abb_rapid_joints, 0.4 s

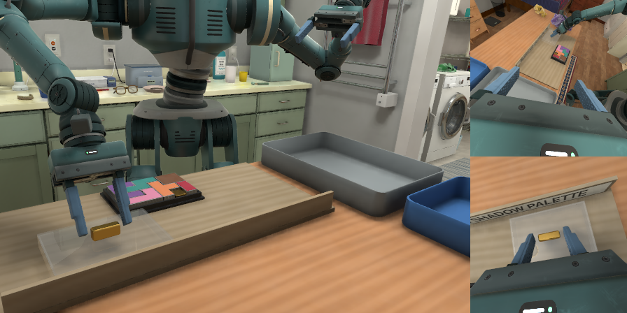R joints 88 37 -118 79 -110 29 37, 634 -202 58, 55 21 -81, 37 -93 0, 57. L joints -28 54 64 137 -62 81 -24, 299 294 330, 50 -69 -53, -80 -60 2, 110. Torso joints 432. Base. Camera 1179 -150 355, -91 25 -33, 25 97 5
T_ROB_R: MoveAbsJ [87.9,37.3,-117.5,78.8,-109.5,29.2,36.8], vmax, fine, tool0;
T_ROB_R: g_MoveTo 56.5;
T_ROB_L: MoveAbsJ [-27.5,54.5,64.0,137.2,-62.4,81.3,-23.6], vmax, fine, tool0;
T_ROB_L: g_MoveTo 110.0;
Set_torso [432.4];
Set_base [0.0,0.0,0.0];

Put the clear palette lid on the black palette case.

T_ROB_R: MoveAbsJ [87.5,37.1,-117.4,78.1,-109.4,28.9,36.6], vmax, fine, tool0;
T_ROB_R: g_MoveTo 35.3;
